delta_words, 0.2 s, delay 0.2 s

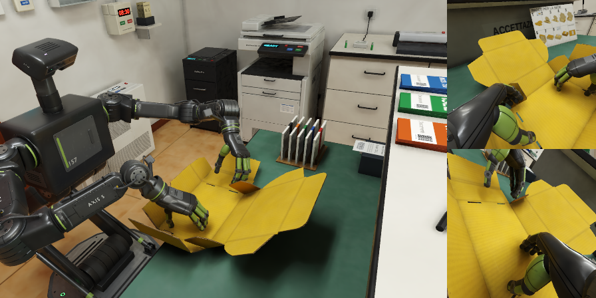R -137 643 660, 1 100 0, 100 -1 8, 72, tips 15 4 124, 21 90 125, 4 91 125, -13 90 122, -28 92 108. L -19 595 817, -37 87 -33, -67 0 74, 70, tips 15 -4 125, 21 -88 125, 4 -90 125, -13 -90 122, -28 -92 108. Base. Camera 1460, -2 52 85, 100 5 0

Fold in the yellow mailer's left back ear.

R left 2 down 13 away 1 tipleft 1 close 3t503504500i500500500m500501501r500500500l500500500 L right 13 up 15 away 40 tipaway 1 cw 3 tipright 2 close 15t501486500i499509500m500504500r500503500l500502501
